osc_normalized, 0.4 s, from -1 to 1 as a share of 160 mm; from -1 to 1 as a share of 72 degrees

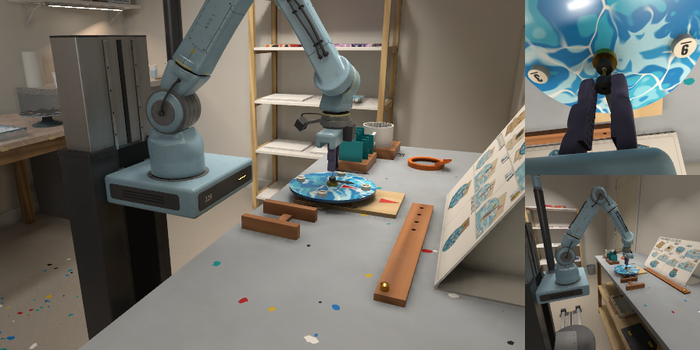R 494 15 82, 0 0 -100, -1 100 0, 14. Base. Camera 766 -926 364, -42 86 -30, 90 43 -1

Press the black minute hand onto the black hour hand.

[0.002, -0.007, -0.046, 0.000, 0.000, 0.007, 1.00, 0.000, 0.000, 0.000]
